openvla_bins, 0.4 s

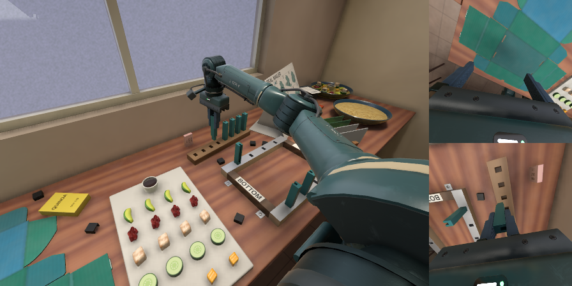R -2 -74 688, 0 81 59, -66 -45 60, 20. L -521 272 91, 0 81 59, 58 -48 65, 110. Base. Camera 489, 0 -81 -59

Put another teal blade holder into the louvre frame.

193 138 99 127 131 130 0 128 128 128 128 128 128 255 128 128 128
